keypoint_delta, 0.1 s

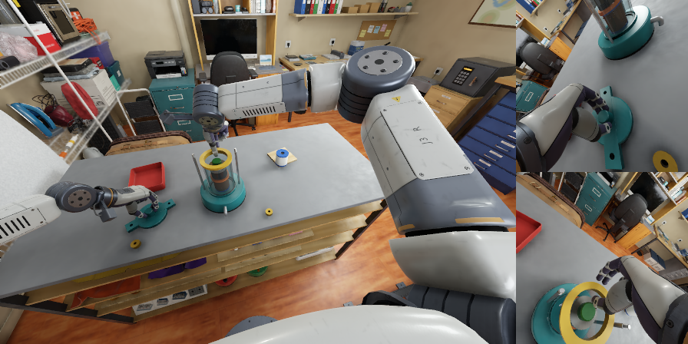R -149 367 478, 0 100 0, -22 0 98, 30, tips 14 24 124, 24 69 125, 6 69 126, -10 40 66, -22 39 59. L -391 538 337, 0 100 0, -52 0 -85, 20, tips 15 -27 124, 24 -62 126, 6 -62 125, -10 -43 56, -22 -42 51. Base. Camera 568, 0 71 70, 100 0 0

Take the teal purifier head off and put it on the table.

R500500500499499508503499491t501505500i500496500m500494500r500500500l500500500 L500500499508500512492500488t500494498i498503499m501503499r500501500l500500500
